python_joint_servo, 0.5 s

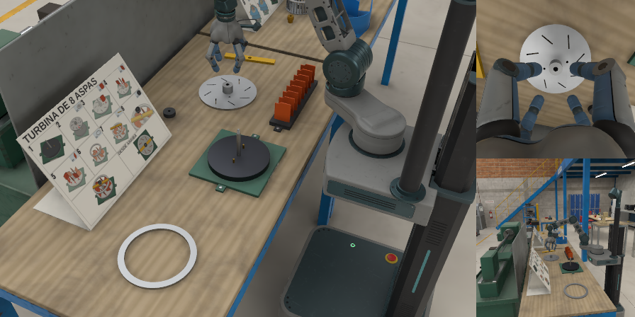R joints 36 -29 23 94 -1 64 -70, 598 -144 124, -1 1 -100, 44 90 0, 70, tips 0 -44 158, 45 0 158, 0 45 158, -45 0 158. Torso joints 594. Base. Camera -61 1186 1070, 31 -66 -68, -91 -42 -1
arm.servo_j([0.621, -0.501, 0.402, 1.636, -0.010, 1.112, -1.224])
arm.gripper.move(0.070)
arm.move_thumb(0.000, -0.044, 0.158)
arm.move_index(0.045, 0.000, 0.158)
arm.move_middle(0.000, 0.045, 0.158)
arm.move_ring(-0.045, 0.000, 0.158)
torso.move(0.594)
base.move(0.000, 0.000, 0.000)

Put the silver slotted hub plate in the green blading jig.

arm.servo_j([0.628, -0.515, 0.486, 1.717, 0.000, 0.936, -1.226])
arm.gripper.move(0.064)
arm.move_thumb(0.000, -0.041, 0.157)
arm.move_index(0.041, 0.000, 0.158)
arm.move_middle(0.000, 0.041, 0.158)
arm.move_ring(-0.041, 0.000, 0.158)
